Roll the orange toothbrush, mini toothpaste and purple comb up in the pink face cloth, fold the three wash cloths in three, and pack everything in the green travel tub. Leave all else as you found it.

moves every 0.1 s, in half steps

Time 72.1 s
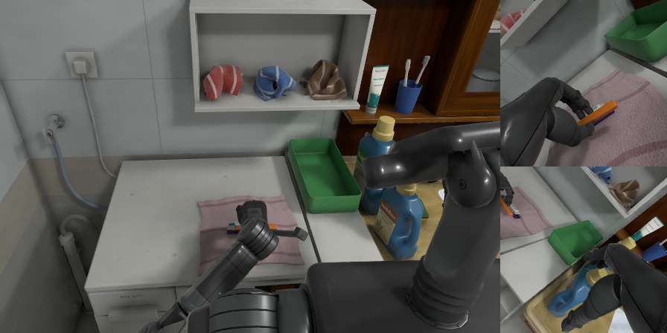C536 R608635420493599513452485586096t515488623i521606624m504606625r487607622l472604602e688626363 L510682436497590543508543410010t515468624i524443626m506443625r490457556l478458551e461681343

L483536504502490501500
L491532504500496500500
L495522503
L498514499
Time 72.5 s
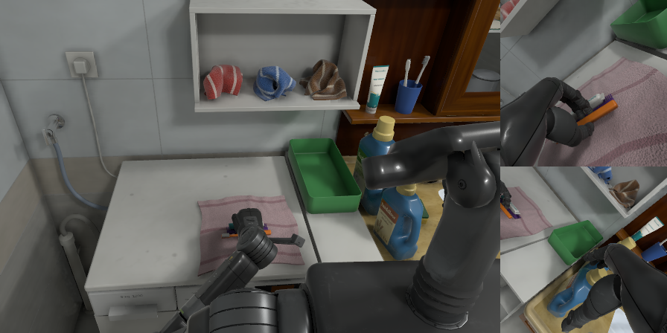C536 R608635420493599513452485586096t515488623i521606624m504606625r487607622l472604602e688626363 L507689437494590543512543411010t515468624i524443626m506443625r490457556l478458551e462683340

hold
L500500500
hold
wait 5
L500504506
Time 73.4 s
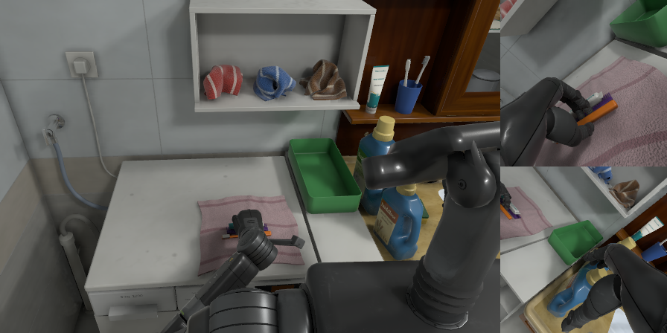C536 R608635419493599513452485586096t515488623i521606624m504606625r487607622l472604602e688626363 L508689437494590543512543411010t515468624i524443626m506443625r490457556l478458551e462683340

L503506511
L504504509
hold
hold
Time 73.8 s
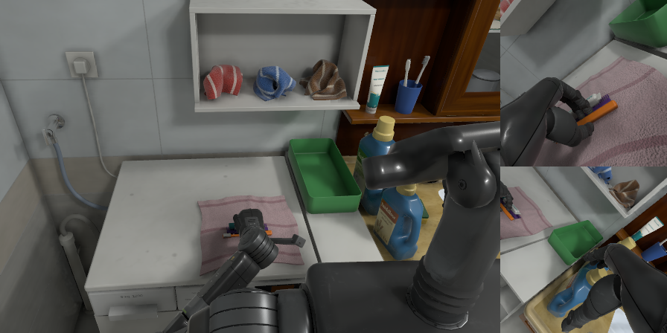C536 R608635419493599513452485586096t515488623i521606624m504606625r487607622l472604602e688626363 L508690439494590543512543411010t514467624i524443626m506443625r490457556l478458551e463683341

hold
hold
hold
Li499506498
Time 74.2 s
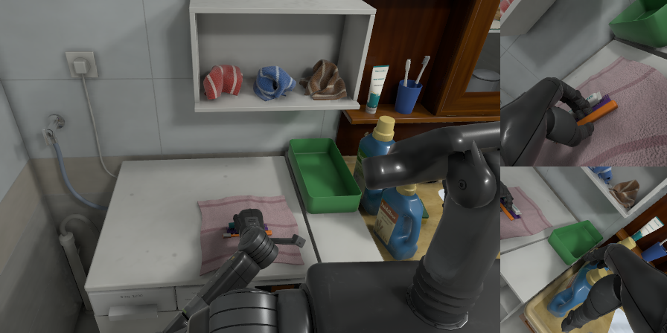C536 R608635419493599513452485586096t515488623i521606624m504606625r487607622l472604602e688626363 L508690439494590543512543411010t514467624i524443626m506443625r490457556l478458551e463683341

L499500498t501492498i499504498m500504498r500500501l500500501e494494500
Lt501497499i499499499m500499499r500501504
L499500498t501502500i500494500m500495500r500502508l501502505
Lt500503500i500494500m500494500r500502505l501502508
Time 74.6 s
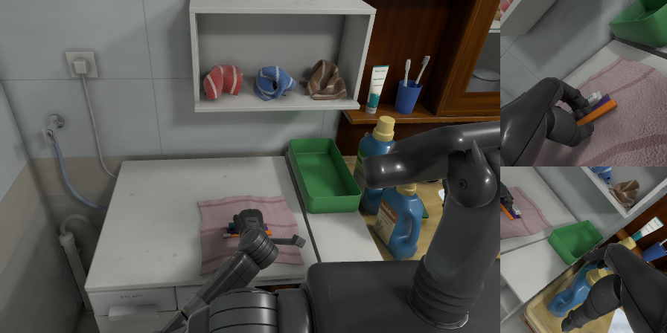C536 R608635419493599513452485586096t515488623i521606624m504606625r487607622l472604602e688626363 L508690439494590543512543411012t515467624i523440625m507440625r490458560l478459552e462682341

Lt500504501i500494500m500494500
Lt500505501i500497500m500497500r500500502
Li500499500
Lt501505501r500500502
L498498499t501505501r500500502
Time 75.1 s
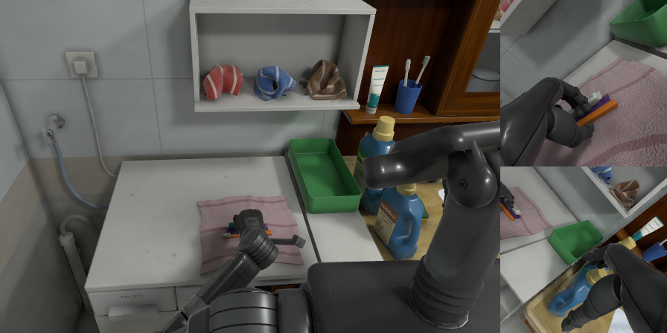C536 R608635419493599513452485586096t515488623i521606624m504606625r487607622l472604602e688626363 L508690438494590543512543411018t515469624i524435625m507435625r490459564l479460559e462682341

L499488496t501506501
L498474491
L486464484496502499500
L473462476490506499500t500499500
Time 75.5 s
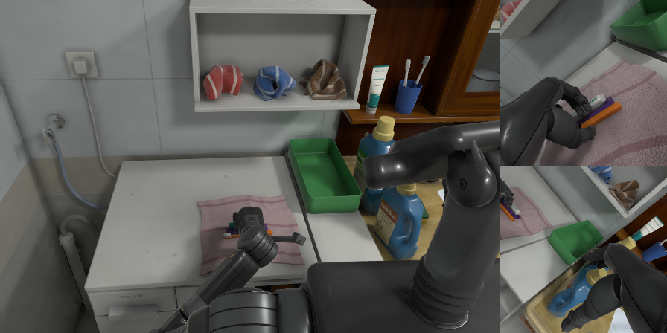C536 R609636420493599513452485586096t515488623i521606624m504606625r487607622l472604602e688626363 L507686437494591542512542410024t516474625i524435625m507435625r490459566l479460559e461681341

L460468469484508500500t499497500
L449478466480510499500
L444484463476512498500
L444486463475512500500
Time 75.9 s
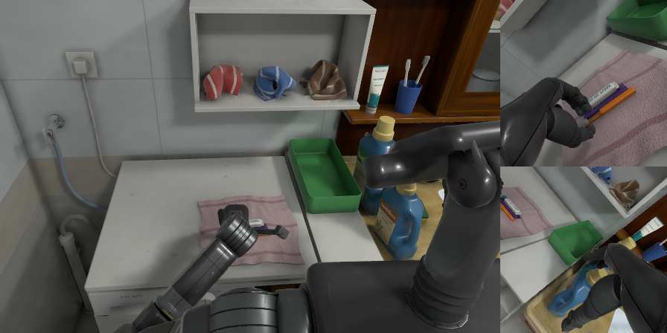C536 R608635420493599513452485586096t515488623i521606624m504606625r487607622l472604602e688626363 L498681429498596529505529405021t515471625i524436625m507435625r490459566l479460559e449673339

L443486465475512500500
L447486466476512498500
L456488470480510499500
L469490477486506498500
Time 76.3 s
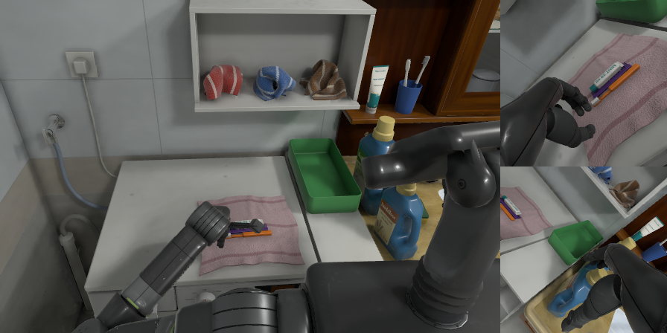C536 R608635419493599513452485586096t515488623i521606624m504606625r487607622l472604602e688626363 L487679421500599513497513401021t515471625i524436625m507435625r490459566l479460559e439662334

L485496488492504500500
L495498497
hold
hold
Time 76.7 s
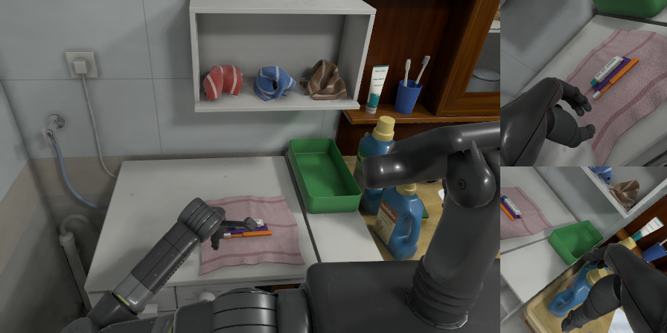C536 R608635419493599513452485586096t515488623i521606624m504606625r487607622l472604602e688626363 L485678419500600510495510401021t515471625i524436625m507435625r490459566l479460559e437660333

hold
hold
R494502500t500505501i500495501m500494500r500494500l500496502 L500500500t500505500i500495500m500495500
R485506500t500511501i500489501m500489500r500489500l500492504 L500502500
R473514499498502499500i500488501m500488500r500488500l500492504 L501504498m500496500
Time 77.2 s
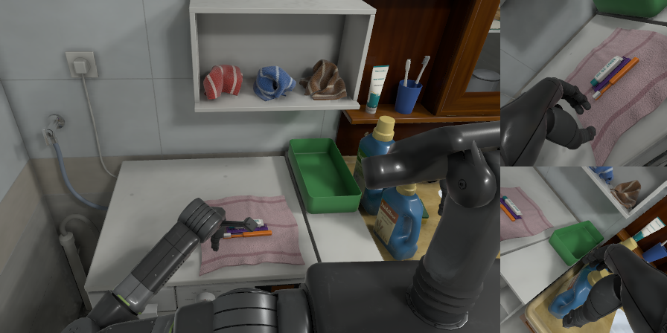C536 R606636419493599513452486586088t515495624i521597626m504599625r488599622l472599605e687627364 L485678419500600510495510401029t515475625i524431625m507431625r490459566l479460559e437660333

R459520500t500512500i500488500m500488500r500488500 L501504498498500499500
R444526500498504499500t500512500i500489500m500488500r500488500l501494503 L501506498
R436532500496504499500t500513500i500489500m500488500r500488500l501491503 L501508498498500499500
R430534500496504499500t500514500i500489500m500488500r500488500l500486502 L501508498
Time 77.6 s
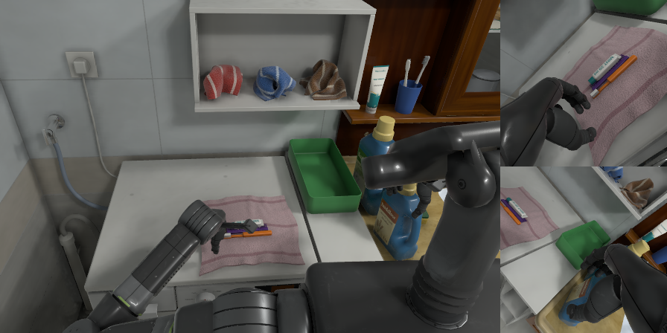C536 R594643419494599510454488588059t515509624i521584626m504584625r488584622l473590609e679631374 L485680419501600509496509400030t515476625i524431625m507431625r490459566l479460559e437660333

R430534500497504497500t500512500i500488500m500488500r500488500l500485501 L501508498498500501500
R430534500497504497500t500510500i500488500m500488500r500488500l500488500 L501508496
R430536500496504499500t500509500i500495500m500495500r500495500l500490500 L501506496498500499500
R428536500496504499500t500502500i500495500m500495500r500495500l500495500 L503506497498500499500
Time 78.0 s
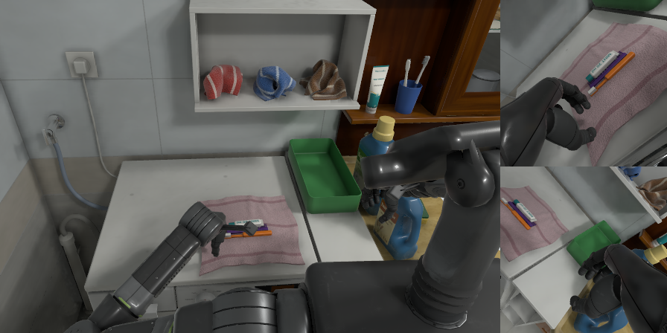C536 R579651419496600508457491590035t515522624i521572626m504573625r488573622l472574609e666637386 L485682418500600507495507400030t515476625i524431625m507431625r490459566l479460559e437661332

R430534498496504499500t500502500m500497500l500496500 L503508497
R432534499499504498500t500501500m500499500l500499500 L503508497498500499500
R432536499499504498500t501511498i500493499m500497499 L501508496496500499500
R430538500496504499500t500501500i500499500m500499500 L501508496
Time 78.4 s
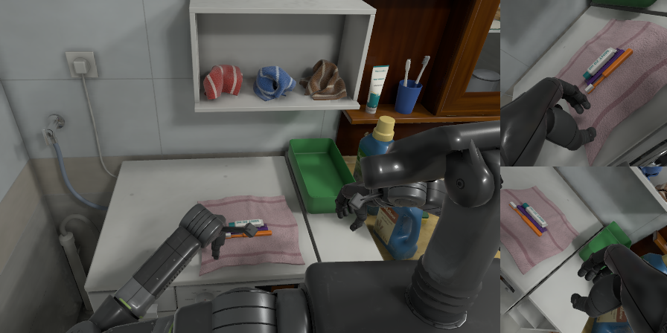C536 R564658419498600506459494591026t516527624i521567625m504570625r488570622l472572609e651641395 L486684418501600505496505400030t515476625i524431625m507431625r490459566l479460559e437661332

R434538501496504499500t500507499i500496499m500497500 L503506497498500501500
R435540504498504499500t499496501i500503500m500500501e437516519 L503506497
R437542504498504499500 L503506497498500501500
R437542504498506499500m500501500 L503508497
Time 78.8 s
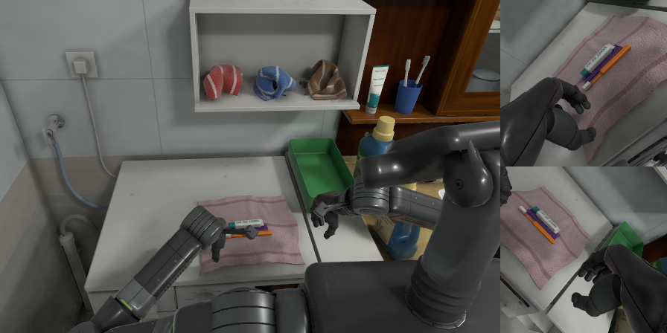C536 R550667420499600503462497593028t515525624i521569625m504569626r488570622l472572609e637645399 L486686417500600503496503400030t515476625i524431625m507431625r490459566l479460559e438662332

R437542504496506499500 L505508497498500499500
R439542505 L503508495498500499500
R441544505498504501500 L503506495498500499500
R450548503498504501500 L503506497498500499500
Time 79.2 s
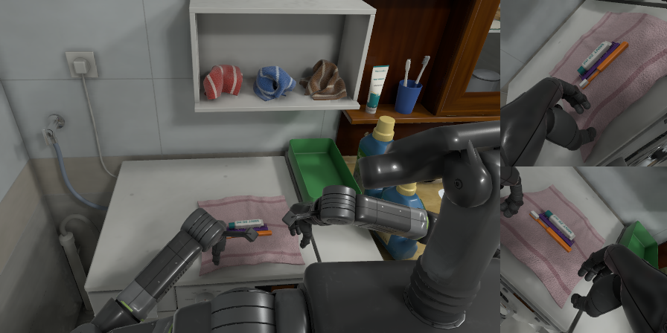C536 R537677421500600501466499594030t515524624i521569625m504569625r488570622l472572609e624650399 L486688417500600502496502400030t515476625i524431625m507431625r490459566l479460559e438662332

R460550502498504499500 L505506497498500501500
R475550502e479516493 L503506497498500501500
R490546499 L502502499
R498532499 L502502499
